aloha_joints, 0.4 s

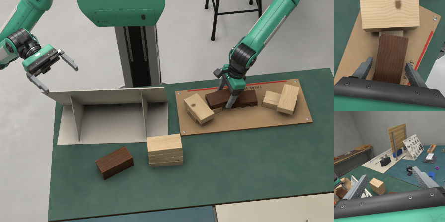R joints 18 42 -6 140 -116 52 5, 507 -163 370, 66 73 -15, 74 -67 -3, 110. L joints 92 95 -126 132 -104 50 -34, 331 377 55, 10 -29 -95, -94 -33 0, 80. Torso joints 669. Base. Camera 1536 265 1516, -61 -6 -79, -3 100 -5
[1.597, 1.658, -2.202, 2.309, -1.822, 0.866, -0.585, 0.73, 0.309, 0.737, -0.108, 2.436, -2.032, 0.905, 0.082, 1.00, 0.669, 0.000, 0.000, 0.000]

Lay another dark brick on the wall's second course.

[1.633, 1.687, -2.121, 2.309, -1.730, 0.966, -0.625, 0.82, 0.310, 0.737, -0.108, 2.435, -2.032, 0.905, 0.082, 1.00, 0.669, 0.000, 0.000, 0.000]
